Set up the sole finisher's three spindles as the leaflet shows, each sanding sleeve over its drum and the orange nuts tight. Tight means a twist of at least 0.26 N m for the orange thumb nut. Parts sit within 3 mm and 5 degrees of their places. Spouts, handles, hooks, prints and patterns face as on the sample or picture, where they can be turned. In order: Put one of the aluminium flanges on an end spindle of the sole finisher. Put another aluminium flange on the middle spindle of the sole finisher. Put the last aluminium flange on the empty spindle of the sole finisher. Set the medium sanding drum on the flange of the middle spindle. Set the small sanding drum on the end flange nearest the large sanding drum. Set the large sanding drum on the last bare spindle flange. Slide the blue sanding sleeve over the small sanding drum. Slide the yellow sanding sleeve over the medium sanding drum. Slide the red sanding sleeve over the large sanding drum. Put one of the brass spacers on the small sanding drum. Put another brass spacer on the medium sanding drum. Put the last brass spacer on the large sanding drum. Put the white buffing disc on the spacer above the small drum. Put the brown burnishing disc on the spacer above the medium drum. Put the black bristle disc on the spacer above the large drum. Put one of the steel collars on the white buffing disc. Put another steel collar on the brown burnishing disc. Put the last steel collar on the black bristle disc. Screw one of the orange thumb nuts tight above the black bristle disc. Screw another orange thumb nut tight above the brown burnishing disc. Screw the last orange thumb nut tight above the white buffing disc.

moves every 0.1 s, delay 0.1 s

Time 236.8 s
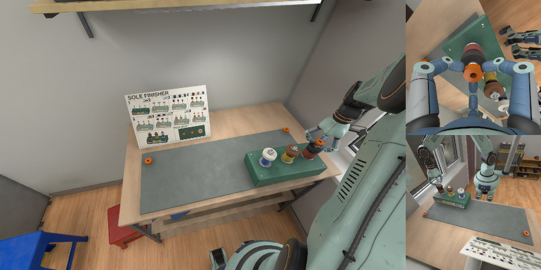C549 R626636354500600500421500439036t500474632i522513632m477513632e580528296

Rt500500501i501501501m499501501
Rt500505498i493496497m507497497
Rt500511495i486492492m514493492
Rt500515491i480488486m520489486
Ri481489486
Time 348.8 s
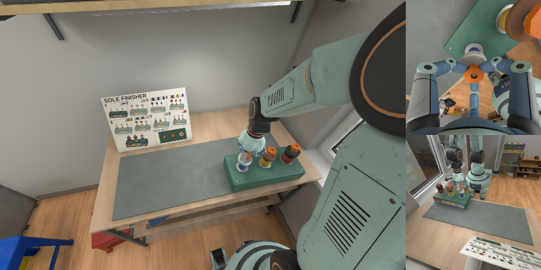C549 R544636338499600501543501410028t500479631i521509630m482513631e548512276

Ri477501487m511478487
hold
R500500500500500500500
hold
hold
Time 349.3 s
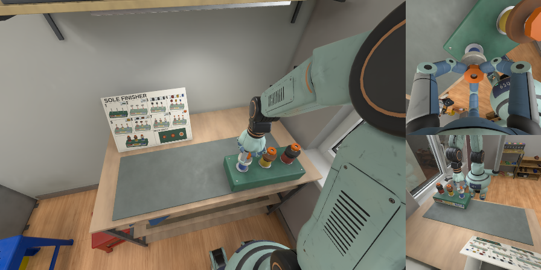C549 R544636338499600500545501411028t500479631i520509630m481512631e548512276

hold
Ri478500488m512480486
Rt500507496i490498495m508490494
Rt500499500i499500500m501500500
Rt500498500i502501500m498501500
Rt500496500i503503500m496501500
Rt500494501i504505500m494501500
Rt500494501i504506501m494501501
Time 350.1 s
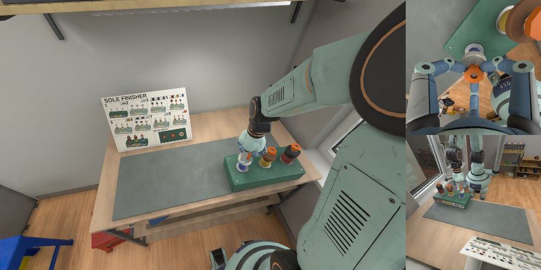C549 R544636338499600500544501410034t500475631i523510631m479514631e548512276

Ri502504502
Rm498500501
hold
hold
R499492499500503499500
R499482499500504499500
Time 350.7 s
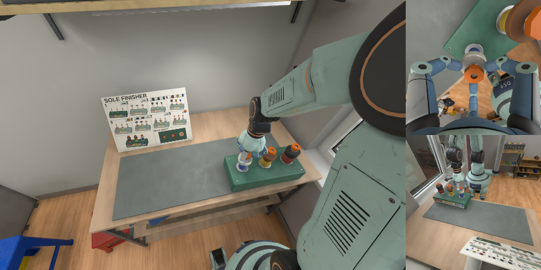C549 R544636338499600500543501410044t500470632i526515633m474515632e548512276

R500472499500502500500
R502467499
R508461498
R516460496
R524461494
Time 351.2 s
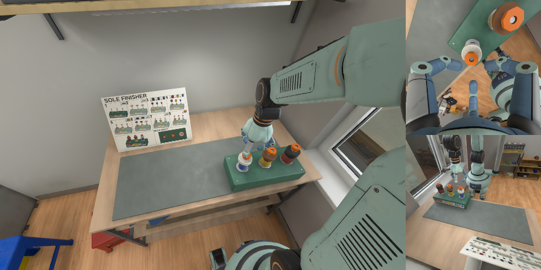C549 R547619337500600501541501409044t500470632i526515633m474515632e549509266

R529466492
R528472493
R523478494
R516484496
R511489497
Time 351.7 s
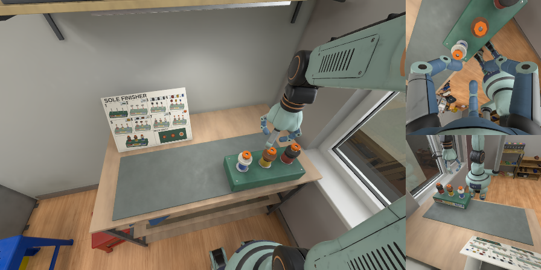C549 R560603334499600501541501409044t500470632i526515633m474515632e549507254

R506495499
hold
hold
hold
hold
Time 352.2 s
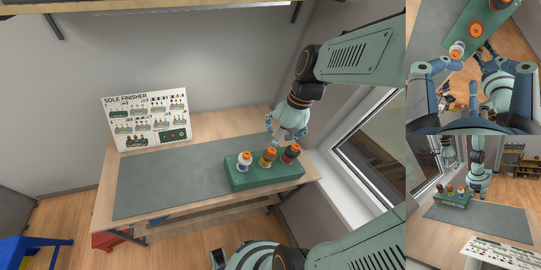C549 R562601333500600500541500409044t500470632i526515633m474515632e549507253

hold
hold
hold
hold
hold
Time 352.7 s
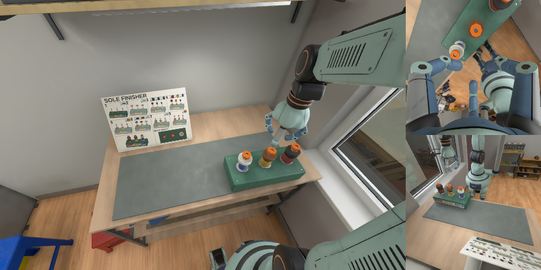C549 R562601333500600500541500409044t500470632i526515633m474515632e549507253

done
